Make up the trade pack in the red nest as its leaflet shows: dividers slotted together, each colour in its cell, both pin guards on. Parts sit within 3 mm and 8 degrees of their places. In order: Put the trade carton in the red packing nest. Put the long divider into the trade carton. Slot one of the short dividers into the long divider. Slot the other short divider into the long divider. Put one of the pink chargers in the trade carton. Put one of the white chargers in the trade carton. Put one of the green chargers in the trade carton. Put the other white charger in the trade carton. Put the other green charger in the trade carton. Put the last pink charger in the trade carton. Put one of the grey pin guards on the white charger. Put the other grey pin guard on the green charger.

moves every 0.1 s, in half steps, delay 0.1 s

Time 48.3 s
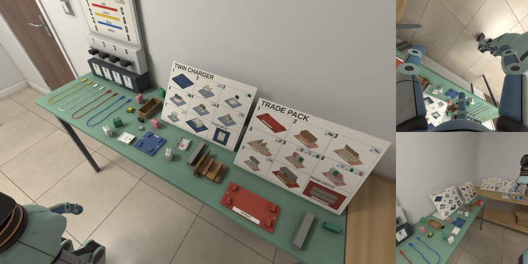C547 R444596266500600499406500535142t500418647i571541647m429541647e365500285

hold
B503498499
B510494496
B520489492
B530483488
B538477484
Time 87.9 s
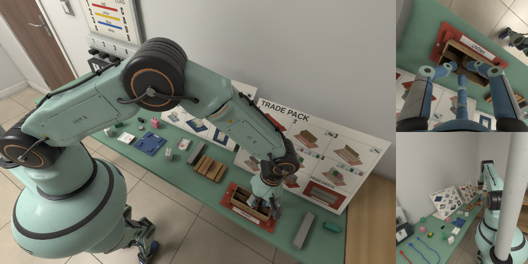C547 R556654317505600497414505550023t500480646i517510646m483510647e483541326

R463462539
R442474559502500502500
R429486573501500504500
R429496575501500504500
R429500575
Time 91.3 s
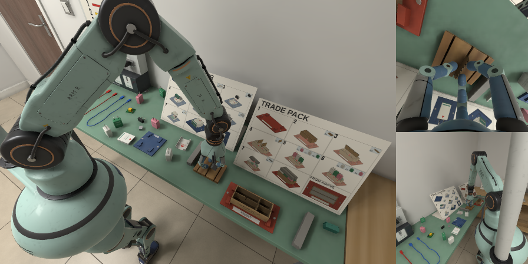C547 R517662358499600500414499551017t500484646i515508646m486508647e470527349

Rt500505500i496498500m505497500
Rt500505500i496498500m505497500
Rt500505500i496498500m505497499
Rt500505500i496498500m505497499
Rt500499500i496498500m501499499
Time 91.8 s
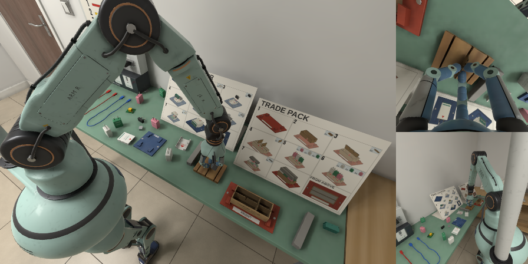C547 R517662358499600500414499551005t500490647i510506647m492505647e469527349

Ri496497500
Rt500499499i495497499
Rt500502500i497498500
Rt500506497i495497496m506497497
Rt500510495i491494493m511494494
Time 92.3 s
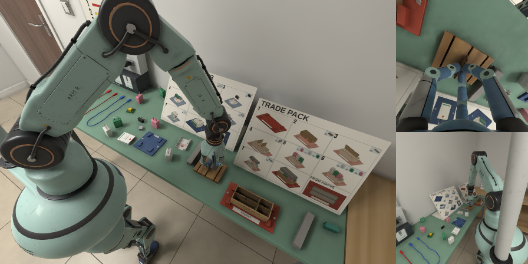C547 R517662358499600500414499551002t500489647i506504647m492505646e470527349

Rt500512494i488492491m514492492
hold
hold
R500484500
R500466500
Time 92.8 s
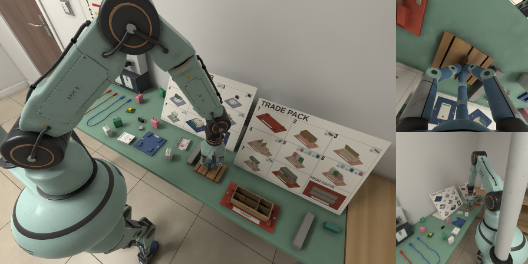C547 R517661358499600500414499551000t500490646i506504646m494504646e469526348

R505444495
R514430484498500498500
R536434457497500495500
R558450431
R573472416497500497500
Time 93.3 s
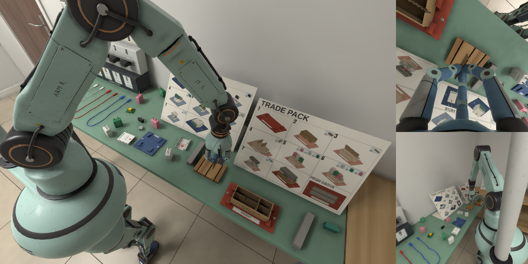C547 R525645349502600499414502551000t500490646i506504646m494504646e463520342

R577490410495500495500
R577502408495500495500
R574510412497500495500
R558522429497500495500
R539530453497500495500
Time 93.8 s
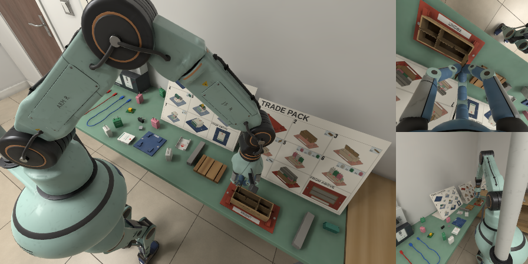C547 R544646325505600496414506551000t500490646i506504646m494504646e473528331

R519530478
R506526493
R500516500
R500508500
R500504500
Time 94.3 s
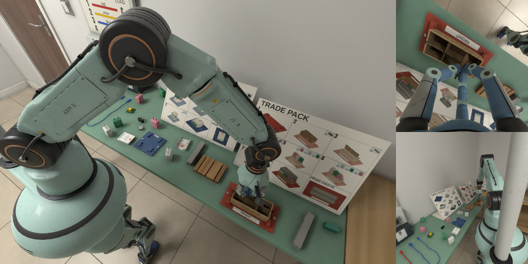C547 R547651322506600495414508551000t500490646i506504646m494504646e477532330

hold
hold
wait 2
R502502502
R503506503501498504500
R504510501503498505500
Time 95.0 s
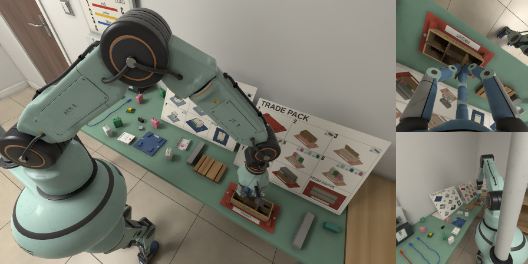C547 R547652322505600495414507551000t500490646i506504646m494504646e477533330

R502514498503500503500
R500518500
R500520500
R500516500
R500512500
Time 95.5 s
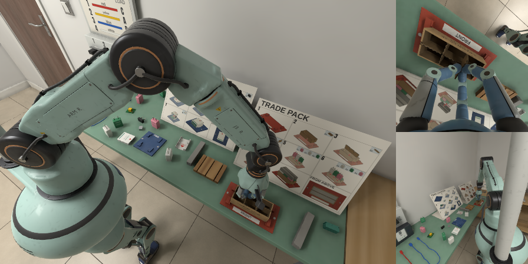C547 R547656322504600497414505551000t500490646i506504646m494504646e480536329

R500510500
R500506500
R500502500
R500502500
hold
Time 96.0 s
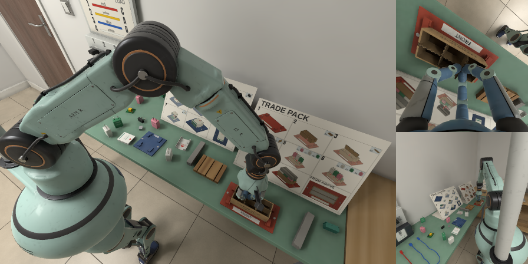C547 R547658322504600497414505551000t500490646i506504646m494504646e480537329

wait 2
Rt500505497i494496496m506496496
Rt500501500i499500500m501500500
Rt500498500i502501500m498501500
Rt500496500i503502500m496502500
Rt500493500i507503500m494503500
Ri506503500m494503500
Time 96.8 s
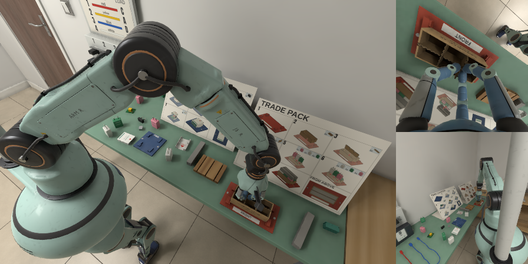C547 R547658322504600497414505551006t500487647i508506646m492506646e480537329

Rt500498500
Ri503501501m497501501
hold
hold
R500484500t500501500i499500500
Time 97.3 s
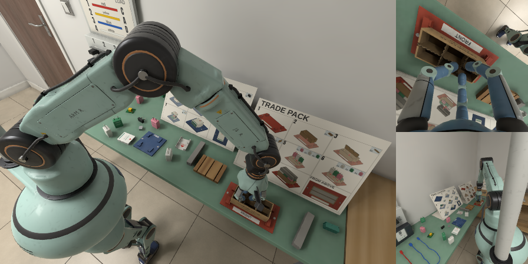C547 R547658322504600497414505551017t500483647i514508647m486509647e480537329

R497468503i499500500
R483458515500496502500
R466456534500490502500
R445464556500484500500
R427478572500480500500
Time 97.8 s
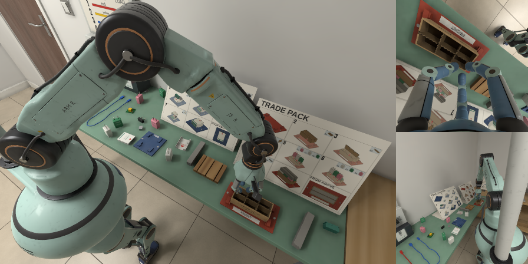C547 R540648329504600497411505544016t500484647i514508647m486508647e473528333

R419486581502478502500
R419492583502478502500
R419494581502478502500
R417494580502476502500
R417492580502476502500
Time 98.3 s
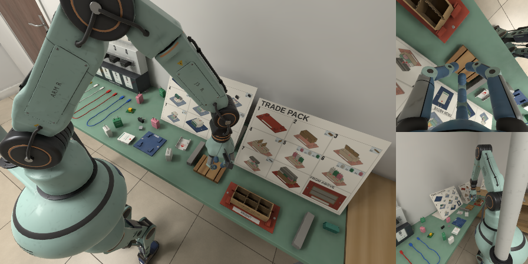C547 R518646352504600498403504524016t500484647i514508647m486508647e459517344

R419494583502478502500
R419494581502478502500
R419494581501478504500
R419494581501478504500
R419494581502478502500
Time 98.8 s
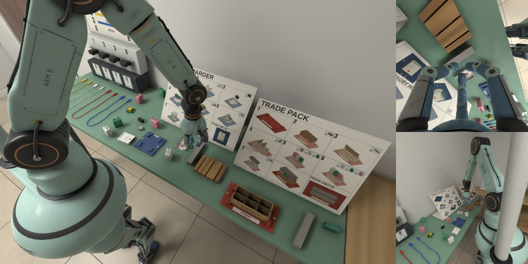C547 R495644374503600499400503503016t500484647i514508647m486509647e446511354

R419494583502476502500
R419494581502476502500
R421494581502478502500
R419492583502478502500
R419494583502478502500
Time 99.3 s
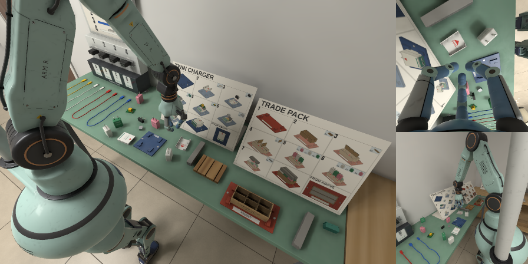C547 R473642397502600499402502481016t500484647i514508647m486509647e435508362

R419494583502478502500
R419496583501476504500
R421498581501478504500
R436504568500482502500
R452510551500486502500
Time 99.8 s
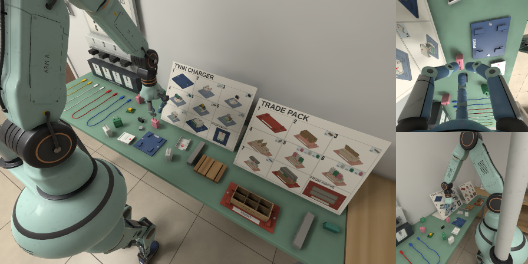C547 R452641418501600499408501462016t500484647i514508647m486509647e426510371

R473514529502492502500
R492516510
R499514504
R500508502
hold
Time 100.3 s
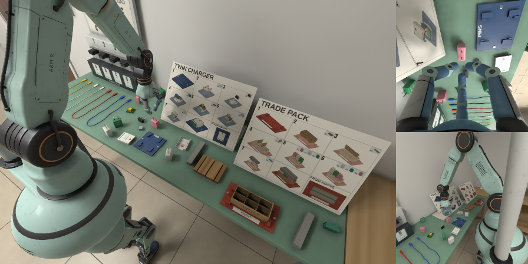C547 R448645422500600500409500458016t500484647i514508647m486509647e426512375

hold
hold
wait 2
R502514500500498500500
R504528501
R503538503500498500500
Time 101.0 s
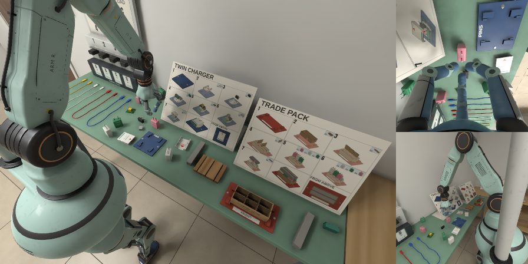C547 R448648422500600500409500458016t500484647i514508647m486509647e427514377

R502542500
R500536500502498500500
R498524500
R498512500500500500500
R500506500
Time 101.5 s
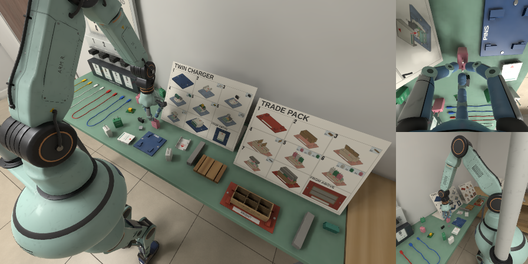C547 R448656422500600500410500457016t500484647i514508647m486509647e430518382

hold
R500502500
hold
R500500500
Rt500505500i495497500m505497500
hold
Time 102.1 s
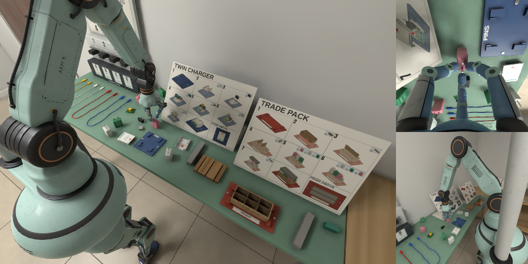C547 R448656422500600500410500457016t500484647i513508647m486508647e430518383

Rt500505500i495497500m505497500
Rt500505500i495497500m505497500
Rt500505500i495497500m505497500
Rt500505499i495497499m505497499
Rt500503498i495497497m504498497
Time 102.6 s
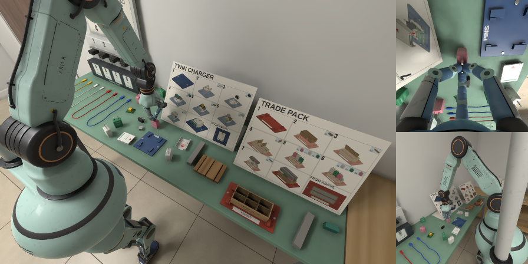C547 R448656422500600500410500457001t500492647i507505648m492505648e430518383

Rt500504497i493496495m506496495
Rt500503498i495497496m504497497
Rm504498498
hold
hold
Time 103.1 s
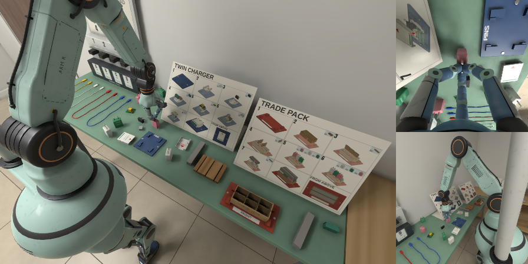C547 R448656422500600500410500457000t500492647i507504647m493504647e430518383

R500484500
R500466500
R503446497500506500500
R510432490500516500500
R529432471500536500500
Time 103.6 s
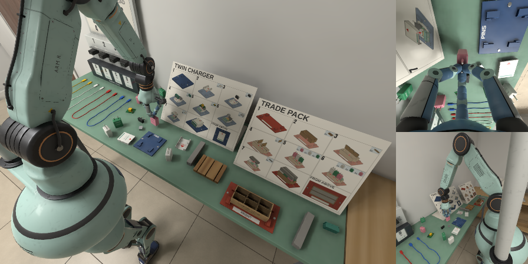C547 R449647422500600500408500460000t500492647i507504647m493504647e427512375

R549442453498554500500
R562462440498560500500t500504498i495496497m505497497
R570480433498562500500
R572492432498562500500
R572498432496562499500
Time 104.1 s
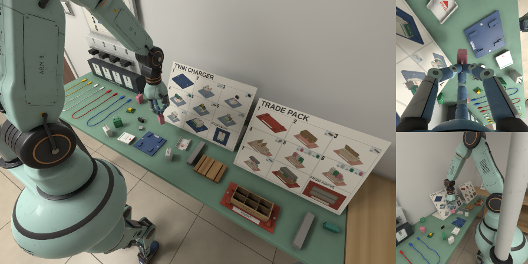C547 R464636407500600500401500511000t500492647i507504647m493504646e430507362

R572500432496562499500
R572502432498562500500
R574502430498562500500
R574500430496562499500
R574500432496562499500
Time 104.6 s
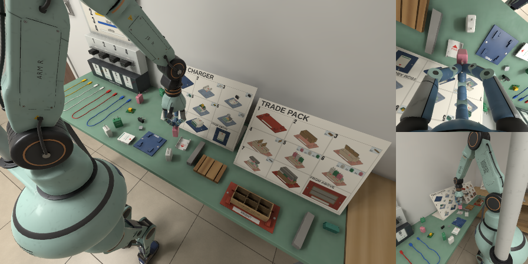C547 R484636387499600499424500565000t500492647i507504647m493504646e439508356

R574502430498562500500
R572502432498560500500
R572500432496560499500
R574500432496562499500
R574500430498562500500
